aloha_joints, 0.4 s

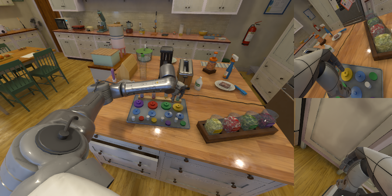R joints 0 17 -75 23 -129 44 4, -19 -318 471, 0 0 -100, -93 -37 0, 30, tips 15 28 134, 25 74 135, 6 74 135, -11 74 131. L joints 50 52 -47 108 49 -71 41, 698 212 1119, -1 0 -100, -95 32 1, 33, tips 12 -13 134, 17 -78 136, 7 -47 81, -11 -43 71. Torso joints 891. Base. Head 35 40. Camera 124 49 1599, 63 44 -65, 57 -82 0
[0.864, 0.906, -0.821, 1.881, 0.852, -1.232, 0.714, 0.32, 0.012, -0.013, 0.134, 0.017, -0.078, 0.136, 0.007, -0.047, 0.081, -0.011, -0.043, 0.071, -0.006, 0.296, -1.300, 0.399, -2.258, 0.765, 0.063, 0.29, 0.015, 0.028, 0.134, 0.025, 0.074, 0.135, 0.006, 0.074, 0.135, -0.011, 0.074, 0.131, 0.891, 0.000, 0.000, 0.000, 0.612, 0.699]

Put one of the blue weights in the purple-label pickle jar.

[0.892, 0.772, -0.885, 1.672, 0.815, -1.110, 0.591, 0.16, 0.014, -0.028, 0.134, 0.017, -0.072, 0.136, 0.006, -0.047, 0.081, -0.011, -0.043, 0.071, -0.007, 0.302, -1.304, 0.412, -2.261, 0.768, 0.072, 0.29, 0.015, 0.028, 0.134, 0.025, 0.074, 0.135, 0.006, 0.074, 0.135, -0.011, 0.074, 0.131, 0.891, 0.000, 0.000, 0.000, 0.611, 0.699]
